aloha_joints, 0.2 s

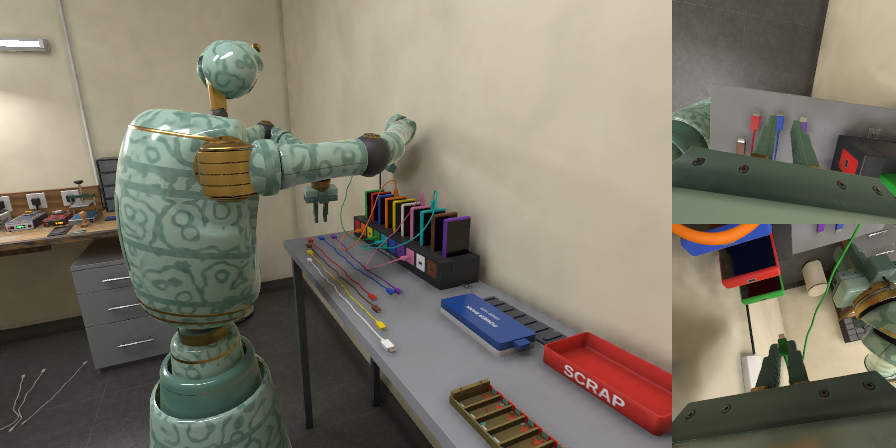R joints 101 -4 -76 48 -78 66 -66, 598 193 262, -1 84 -54, -100 -1 1, 11. L joints 119 54 -120 123 -126 98 -56, 429 282 73, 1 20 -98, 100 -8 0, 21. Torso joints 249. Base. Camera 35 -956 406, 33 91 -26, 93 -35 -4
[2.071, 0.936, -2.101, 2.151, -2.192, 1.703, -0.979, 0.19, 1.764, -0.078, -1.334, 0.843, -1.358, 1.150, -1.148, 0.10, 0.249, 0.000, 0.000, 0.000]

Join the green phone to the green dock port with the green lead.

[2.021, 0.931, -2.092, 2.136, -2.211, 1.683, -0.879, 0.19, 1.733, -0.206, -1.326, 0.604, -1.340, 1.176, -1.301, 0.00, 0.249, 0.000, 0.000, 0.000]
